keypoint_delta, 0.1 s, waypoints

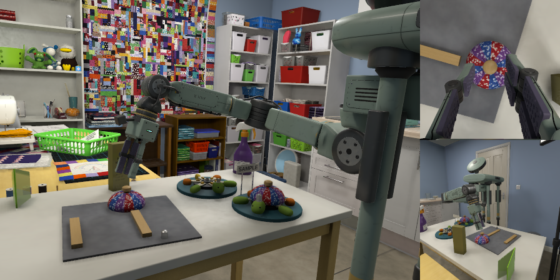R -217 255 876, -26 94 -22, -65 0 76, 41. Base. Camera 365, 1 18 98, 100 -5 0

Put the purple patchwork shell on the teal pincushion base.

R500500499500501501499500501 B500500500
